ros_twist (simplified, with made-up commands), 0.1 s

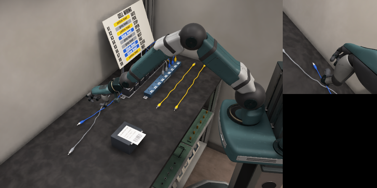R 732 -90 164, 26 -2 -96, 95 -18 26, 17, tips 17 25 106, 17 69 107, 6 43 74. Base. Camera 403 854 1027, 9 -77 -63, -99 -11 0

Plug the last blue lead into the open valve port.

twist: {linear: {x: 0.129, y: -0.071, z: -0.083}, angular: {x: 0.85, y: 0.06, z: -0.79}}
gripper: {position: 0.017}
thumb: {thumb_x: 0.000, thumb_y: 0.000, thumb_z: 0.000}
index: {index_x: 0.000, index_y: 0.000, index_z: 0.000}
middle: {middle_x: 0.000, middle_y: 0.000, middle_z: 0.000}
cmd_vel: {linear: {x: 0.000, y: 0.000}, angular: {z: 0.00}}
